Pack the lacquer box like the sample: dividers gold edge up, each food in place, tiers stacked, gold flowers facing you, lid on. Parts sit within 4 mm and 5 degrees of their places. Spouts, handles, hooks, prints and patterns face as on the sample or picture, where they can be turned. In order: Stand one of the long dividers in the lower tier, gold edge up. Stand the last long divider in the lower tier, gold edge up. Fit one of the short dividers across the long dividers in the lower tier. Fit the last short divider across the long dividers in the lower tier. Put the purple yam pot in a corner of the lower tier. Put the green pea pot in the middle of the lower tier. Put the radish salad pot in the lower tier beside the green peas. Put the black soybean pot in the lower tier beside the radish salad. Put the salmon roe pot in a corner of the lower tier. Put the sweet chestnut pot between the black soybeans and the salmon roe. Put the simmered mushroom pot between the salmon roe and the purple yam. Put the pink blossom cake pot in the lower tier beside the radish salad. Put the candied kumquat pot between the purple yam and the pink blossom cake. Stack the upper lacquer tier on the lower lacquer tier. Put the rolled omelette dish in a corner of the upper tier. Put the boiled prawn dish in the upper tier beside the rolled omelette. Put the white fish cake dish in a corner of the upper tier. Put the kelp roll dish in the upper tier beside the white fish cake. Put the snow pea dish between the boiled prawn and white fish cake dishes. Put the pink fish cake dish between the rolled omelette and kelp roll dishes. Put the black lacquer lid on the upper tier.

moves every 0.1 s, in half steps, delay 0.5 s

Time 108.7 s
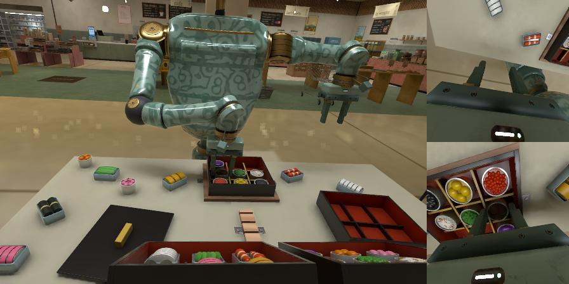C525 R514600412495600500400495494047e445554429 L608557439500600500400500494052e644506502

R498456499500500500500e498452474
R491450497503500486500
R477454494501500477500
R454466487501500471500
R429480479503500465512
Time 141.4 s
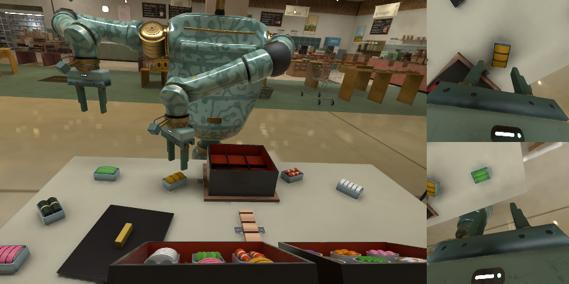C525 R409558428500600500400500507052e368493487 L478589404501600501433500574059e543508420

L502512501
L501526503
L499532502
L499530502499500502492e503536505
L499522502e505532504
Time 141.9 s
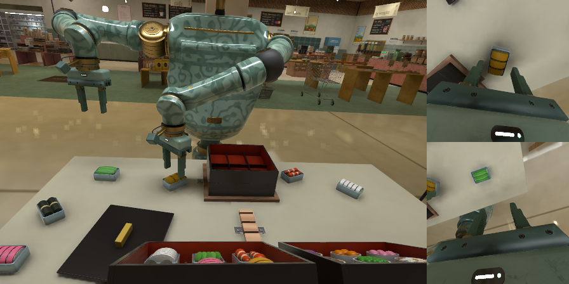C525 R409558428500600499400500507052e368493487 L476594404500600500428500569059e540512421

L502512501500500500500
hold
hold
L500498500500500500491
hold
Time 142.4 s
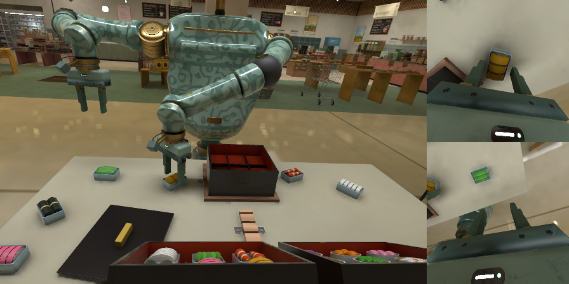C525 R409558428500600499400500507052e368493487 L476601404500600500428500570051e540517422

hold
hold
L499474502
L501446503
L504420501500496500500
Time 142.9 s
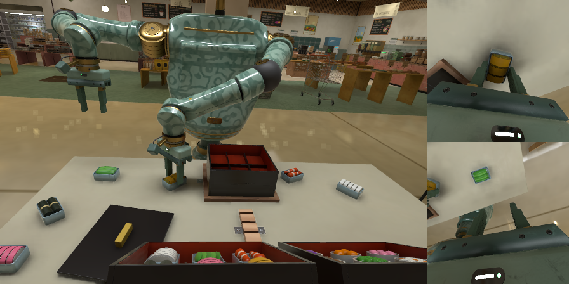C525 R409558428500600499400500507052e368493488 L476602404500600500428500570044e540519423

L508406501500492500500
L530410499500482500500
L559426499500472500500
L589446498502466501500
L606462497503464499500
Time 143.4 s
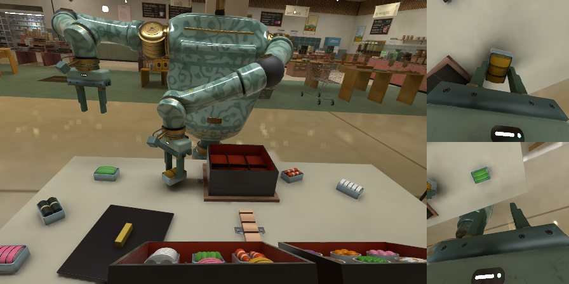C525 R409558428500600499400500507052e368493488 L477595404500600500428500569044e541516422

L614476498503464499500
L616486499501462498500
L618490499501462498500
L618490499501462498500
L618492499502462501500
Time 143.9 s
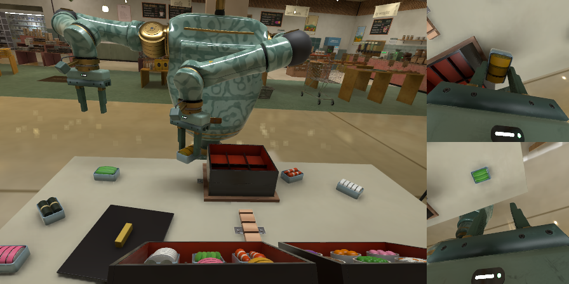C525 R409558428500600500400500507052e368493488 L491575404499600499415500552044e555499417

L616498499502464501500
L606510497501466498500
L589522500501470498500
L557532500501478498500
L527538501501488498500
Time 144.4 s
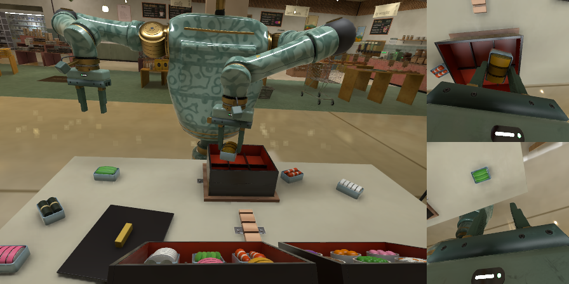C525 R409558428500600499400500507052e368493488 L521572403500600499402500521044e583491419

L508526501500494500500
L502510501500498500500
hold
hold
L499502497
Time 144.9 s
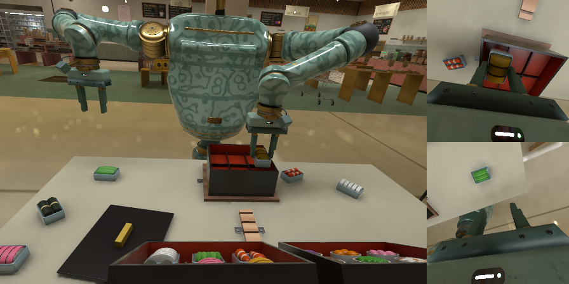C525 R409558428500600499400500507052e368493488 L543578403500600500400500495044e603492427

L497506495500502500500
L499514497
L500520500
L499522502
L499520502
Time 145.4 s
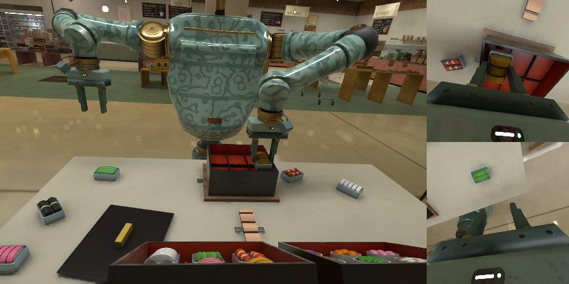C525 R409558428500600499400500507052e368493488 L543580403500600500400500494044e603493427

L500518500
L500518500
L499512502
L499506502
L500502500
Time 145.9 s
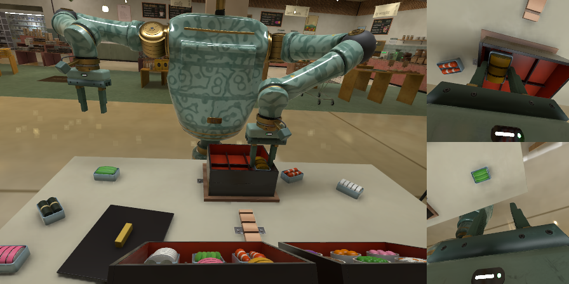C525 R409558428500600499400500507052e368493488 L543585402500600500400500495044e602497426

hold
hold
L500500500
hold
hold
hold
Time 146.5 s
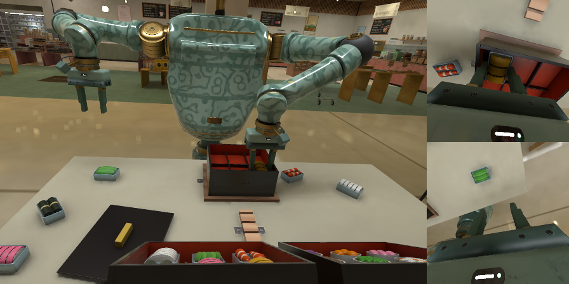C525 R409558428500600499400500507052e368493488 L543587402500600500400500495044e602499425

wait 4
L500498500500500500504
L500500500500500500503
hold
L502498501499500489500
L502492501500500475500
L502488501502500463500
L502488501502500461500
L506488500502500461500
L510488501501500460500
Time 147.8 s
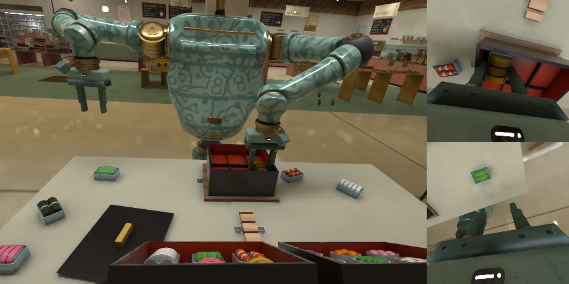C525 R409558428500600499400500507052e368493488 L543587402500600500400500495047e602499425

L506478502501500473500
L502462501500500494500
L503456503503504511500
L508460507504512520500
L517472512506520521500
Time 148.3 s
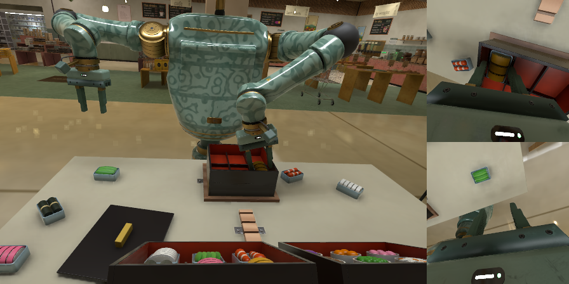C525 R409558428500600500400500507052e368493487 L543585402530595502405530495047e584492419

L527488520508526521512
L532502523508530520500
L535510522506530519500
L533512521506530521500
L533512521504530520500
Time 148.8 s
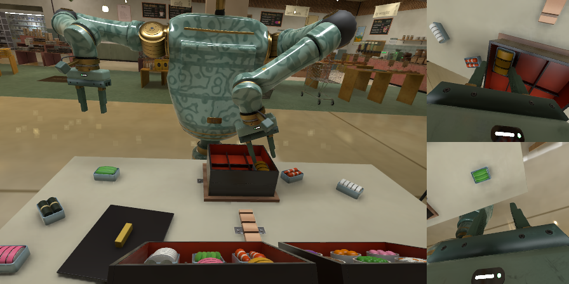C525 R409558428500600499400500507052e368493488 L545577403533594501406533499047e584486420

L533514521502530520500
L533514521502530520500
L535516522503530516500
L537516523501532509500
L539518523501534504500
